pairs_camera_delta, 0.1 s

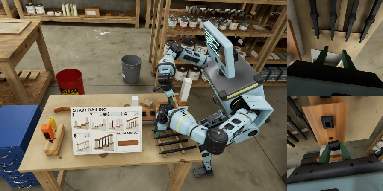R 193 30 1319, 29 65 70, -24 -65 72, 31. L 79 239 1191, -25 75 62, 10 65 -75, 44. Base. Camera 1058, 7 -75 -66

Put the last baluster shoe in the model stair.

R: position x=+11 y=+16 z=+1 rotation rx=-0.5 ry=+6.0 rz=+5.3 grip=-31 | L: position x=+0 y=+0 z=+0 | base forward=+0 left=+0 turn_left=+0.0
